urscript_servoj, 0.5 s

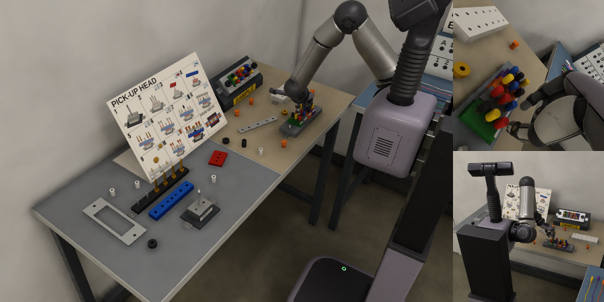R joints 145 -9 9 123 -56 -51 156, 391 -212 942, 3 -13 -99, -9 -99 13, 10, tips 13 23 104, 13 55 105, 5 36 62, -8 34 56. Torso joints 785. Base. Camera -48 1015 1833, 40 -64 -65, -85 -53 0
servoj([2.5282, -0.1657, 0.1545, 2.1457, -0.9761, -0.8919, 2.7224])
rq_move(224)
set_thumb([0.013, 0.023, 0.104])
set_index([0.013, 0.055, 0.105])
set_middle([0.005, 0.036, 0.062])
set_ring([-0.008, 0.034, 0.056])
set_torso([0.785])
set_base([0.000, 0.000, 0.0000])

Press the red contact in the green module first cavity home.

servoj([2.5275, -0.1644, 0.1544, 2.1451, -0.9766, -0.8924, 2.7218])
rq_move(180)
set_thumb([0.056, 0.067, 0.079])
set_index([0.018, 0.113, 0.088])
set_middle([0.003, 0.101, 0.100])
set_ring([-0.013, 0.076, 0.097])
set_base([0.000, 0.000, -0.0003])
